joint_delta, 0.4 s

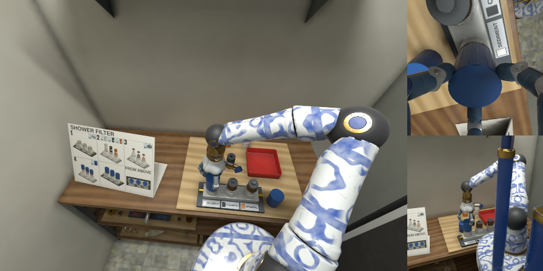R joints 36 50 77 125 -60 59 -56, 395 148 165, 0 1 -100, -66 75 1, 51, tips 0 -33 147, 29 17 146, -30 16 146. Torso joints 555. Base. Head 5 47. Camera 20 157 819, 68 5 -73, 8 -100 0

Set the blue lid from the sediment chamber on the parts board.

R515580560496446583032485t500515495i484488493m519492493 B500500500
